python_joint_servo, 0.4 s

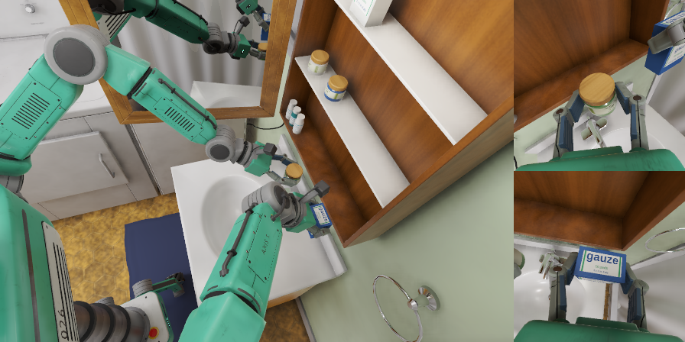R joints 135 1 40 84 -85 -48 89, 682 -97 419, 69 -14 -71, -20 -98 0, 58. L joints 131 9 30 94 -17 17 -17, 697 52 396, 75 -52 -40, -57 -82 0, 46. Torso joints 393. Base. Camera 378 -240 1058, 30 44 -85, 89 -45 8
right.servo_j([2.350, 0.024, 0.693, 1.469, -1.483, -0.834, 1.556])
right.gripper.move(0.058)
left.servo_j([2.286, 0.157, 0.525, 1.640, -0.296, 0.305, -0.301])
left.gripper.move(0.046)
torso.move(0.393)
base.move(0.000, 0.000, 0.000)

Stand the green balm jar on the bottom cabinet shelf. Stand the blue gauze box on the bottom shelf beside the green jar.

right.servo_j([2.353, 0.033, 0.703, 1.465, -1.477, -0.840, 1.534])
right.gripper.move(0.048)
left.servo_j([2.287, 0.156, 0.525, 1.638, -0.296, 0.300, -0.301])
left.gripper.move(0.038)
